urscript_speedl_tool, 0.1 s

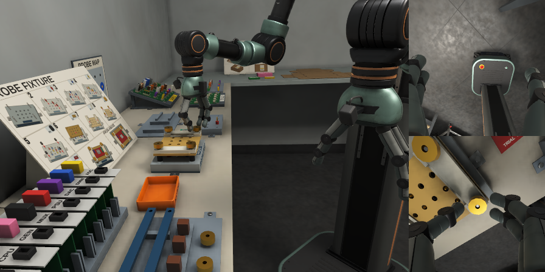R -38 262 818, 0 100 0, 65 0 76, 34, tips 0 -26 145, 12 25 147, -12 25 147. L 249 234 425, 0 100 0, -61 0 79, 126, tips 0 75 145, 12 -74 147, -12 -74 147. Base. Camera 348, -2 35 94, 100 5 0

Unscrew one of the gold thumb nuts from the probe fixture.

speedl(in_tool([-0.001, -0.005, 0.011, 0.00, 0.00, 0.00]), a=5) # right
rq_move(186) # right
set_thumb([0.000, 0.000, 0.000]) # right
set_index([0.000, 0.000, 0.000]) # right
set_middle([0.000, 0.000, 0.000]) # right
speedl(in_tool([0.000, 0.000, 0.000, 0.00, 0.00, 0.00]), a=5) # left
rq_move(0) # left
set_thumb([0.000, 0.000, 0.000]) # left
set_index([0.000, 0.000, 0.000]) # left
set_middle([0.000, 0.000, 0.000]) # left
set_base([0.000, 0.000, 0.00])
